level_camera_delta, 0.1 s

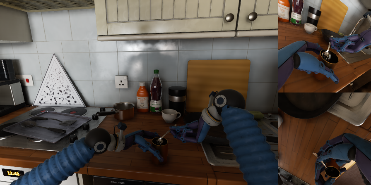R 134 314 567, -82 27 50, 30 95 -3, 0, tips 15 35 144, 24 48 142, 7 47 142, -9 36 58. L 75 365 499, 88 41 -26, -28 0 -96, 67, tips 15 2 143, 24 -79 142, 6 -82 142, -9 -36 58. Camera 1321, -1 27 96, 100 2 0

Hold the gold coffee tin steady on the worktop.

R504506504488500513500t501513499i498495498m500493497r500500500 L500500500500500500485t501492502i500505499m500507499r500500500
